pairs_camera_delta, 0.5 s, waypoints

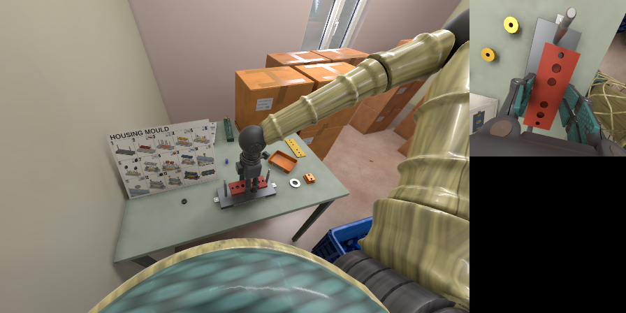R 54 110 637, 0 69 72, 28 69 -67, 54. Base. Head -13 46. Camera 624, 0 -69 -72

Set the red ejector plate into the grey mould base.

position x=-2 y=+3 z=+16 rotation rx=+0.1 ry=+0.4 rz=+0.1 grip=-9 | base forward=+0 left=+0 turn_left=-0.1 | head pan=+0.2 tilt=+0.1
